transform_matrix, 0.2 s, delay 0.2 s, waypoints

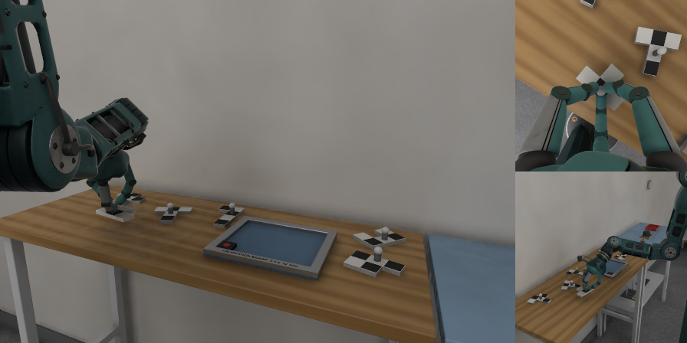R 333 347 72, 25 34 -91, 44 -87 -21, 9, tips 0 -13 152, 11 6 152, -11 6 152. Camera 22 -394 328, 71 67 -24, 69 -72 1
matrix: 0.864 0.437 0.250 0.333 0.342 -0.874 0.344 0.347 0.369 -0.212 -0.905 0.072; gripper: 0.009; thumb: 0.000 -0.013 0.152; index: 0.011 0.006 0.152; middle: -0.011 0.006 0.152

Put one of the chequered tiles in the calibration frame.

matrix: 0.927 0.156 0.341 0.382 0.069 -0.965 0.254 0.280 0.368 -0.212 -0.905 0.083; gripper: 0.000; thumb: 0.000 0.003 0.142; index: -0.010 -0.006 0.137; middle: 0.010 -0.006 0.138
